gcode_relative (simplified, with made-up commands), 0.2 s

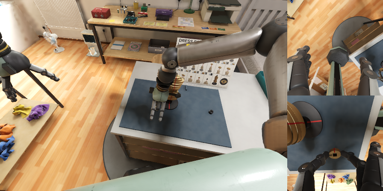R 460 -157 107, 2 9 -100, -95 32 1, 28, tips 0 -25 145, 23 93 137, 0 21 147, -23 92 138. L 495 344 331, 1 0 -100, 40 -91 0, 126, tips 0 76 145, 23 -74 147, 0 -74 147, -23 -74 147. Base. Camera 98 -13 684, 60 -11 -79, -19 -98 0

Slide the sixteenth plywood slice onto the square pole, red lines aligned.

T1 G91 G1 X2.9 Y-4.6 Z45.0 A-1.1 B0.2 C-18.3 S13.2
T1 M100 (thumb) 0.0 1.8 -0.9
T1 M100 (index) 0.0 1.2 -1.6
T1 M100 (middle) 0.0 -1.9 -0.9
T1 M100 (ring) 0.0 2.4 -1.6
